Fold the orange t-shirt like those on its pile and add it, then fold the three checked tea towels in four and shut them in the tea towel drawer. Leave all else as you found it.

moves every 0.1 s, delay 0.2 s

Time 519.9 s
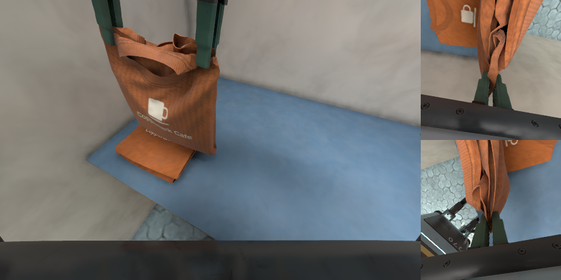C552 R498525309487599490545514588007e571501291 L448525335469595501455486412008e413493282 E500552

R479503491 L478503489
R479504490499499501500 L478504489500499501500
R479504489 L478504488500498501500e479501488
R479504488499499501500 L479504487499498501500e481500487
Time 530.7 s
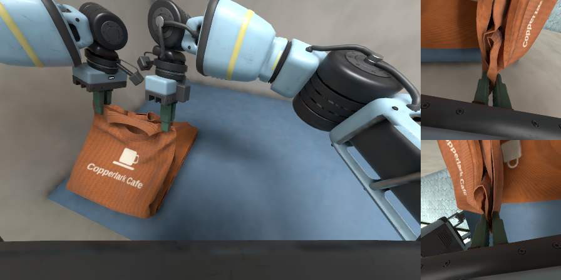C552 R472569315480591464528540587007e550531299 L419569332459587472473459413008e397512285 E500552

R504503513497500501500 L504502513
R504503513 L503503513498500501500
R504505513499500501500 L503505513
R503507513 L503506512499500501500
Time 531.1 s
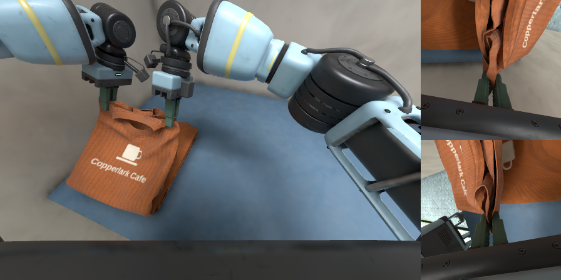C552 R474569320479590461527544586007e548532299 L420569337458586470473456414008e403514289 E500552

R503507510499500500500 L503506510
R502504506 L502505507
R501502503
hold
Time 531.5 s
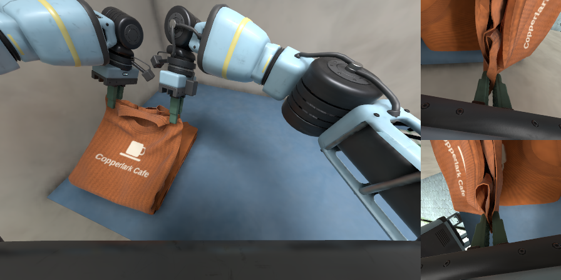C552 R475572326478589460527545585007e545533298 L422572342457585468473455415008e408517292 E500552

hold
L500500500499500500500
hold
hold
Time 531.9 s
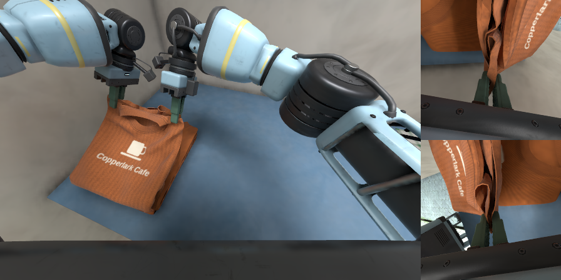C552 R475572326478589460527545585007e544533298 L422572343457585469473455415008e409517293 E500552

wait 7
R501502503 L501502503
R502505506500500501500 L502504506
R502508509 L503507509
R503509511500501501500 L503508511
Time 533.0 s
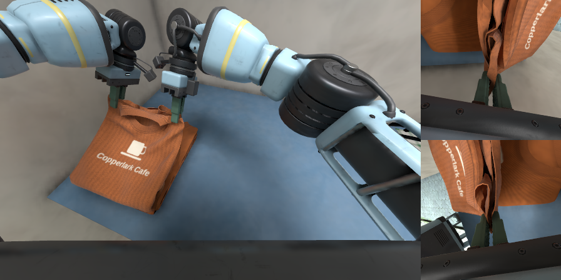C552 R475573327478589460527545585007e544534298 L422573344458585468473455415008e410518293 E500552

R503509511500501502500 L503509512
R503509512 L503509511
R503507509501500501500 L503507509
R501505506 L502505506500500501500
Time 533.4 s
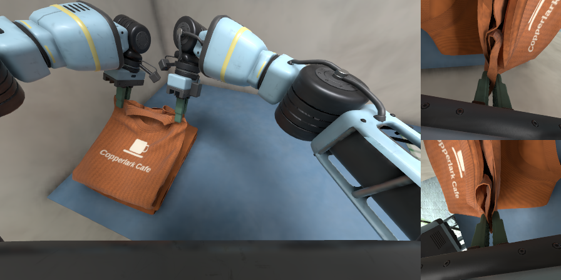C552 R477576332475588460527546585007e543535298 L423576349458585468473454415008e415521296 E500552

R501502503 L501502503
hold
hold
hold
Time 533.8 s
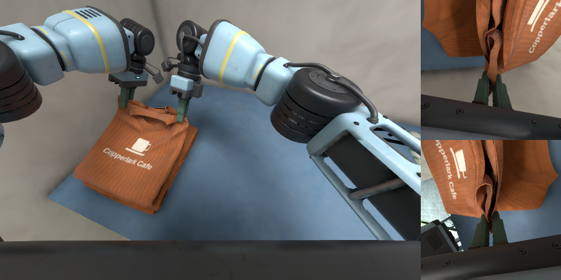C552 R477578334475589461526545585007e541536298 L424578351457585468474455415008e419524297 E500552

hold
R500504500499500501500 L500504500e497511502
R500512500e501514502 L500512500499500500500e492527503
R500520500499500500500e502523503 L499521499e493531503
R500524501e503525504 L499524500499499500500e495525503
R500522500e504525504 L500522500e496520502
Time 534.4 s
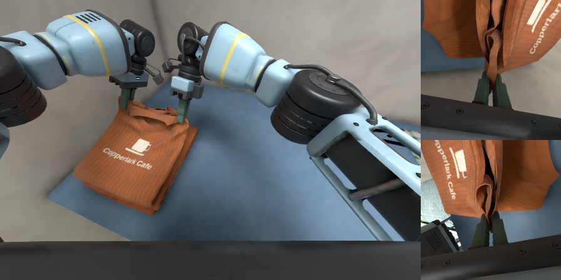C551 R477579334474588460526546585007e541538298 L424579351457585468473454415008e418528298 E500552

R500516500e505523505 L500516500e496517502
R500507500e503515502 L500507500e496510501
L500501500500500500500
hold
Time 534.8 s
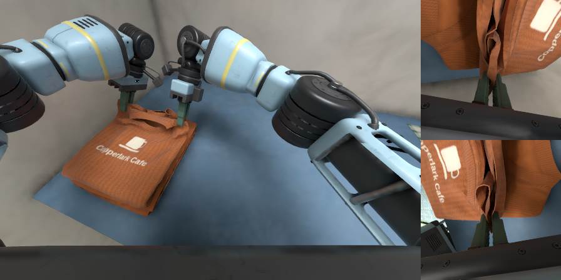C552 R477579331475588460526546585007e543539297 L424579348457584467474454415008e416528296 E500552

R500501499500500500500
hold
hold
hold
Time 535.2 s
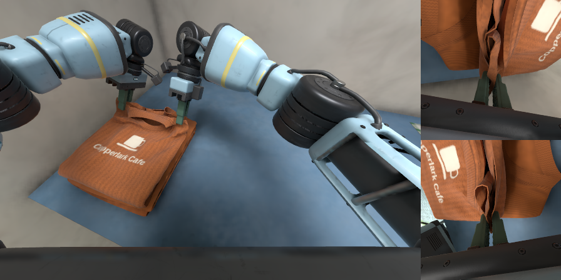C552 R477578331475588460526546585007e543539297 L424578348458585468473454415008e415528296 E500552

R501502502 L501502501
R502504504 L502504503
R502506506500500500500 L502506506e510499501
R502507508 L502507507e512499502
